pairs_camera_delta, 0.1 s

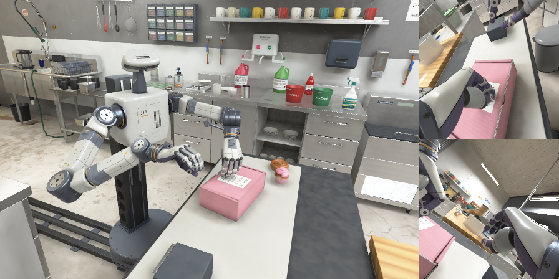R -42 102 855, 68 70 -20, 56 -68 -48, 18, tips 15 31 125, 21 63 125, 4 63 126, -12 64 122, -28 66 109. L 57 132 1015, -17 91 37, -12 -39 91, 0, tips 15 -44 124, 21 -54 126, 4 -49 125, -12 -51 122, -28 -53 109. Camera 1484, 3 -92 -39

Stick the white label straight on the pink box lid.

R: position x=+1 y=+1 z=+0 grip=+1 thumb thumb_x=+0 thumb_y=-1 thumb_z=+0 index index_x=+0 index_y=+0 index_z=+0 middle middle_x=+0 middle_y=-1 middle_z=+0 ring ring_x=+0 ring_y=+0 ring_z=+0 little little_x=+0 little_y=+0 little_z=+0 | L: position x=+5 y=-21 z=-5 rotation rx=+0.2 ry=-0.1 rz=+0.2 thumb thumb_x=+0 thumb_y=-3 thumb_z=-1 index index_x=+0 index_y=+2 index_z=-1 middle middle_x=+0 middle_y=+0 middle_z=+0 ring ring_x=+0 ring_y=+0 ring_z=+0 little little_x=+0 little_y=+0 little_z=+0
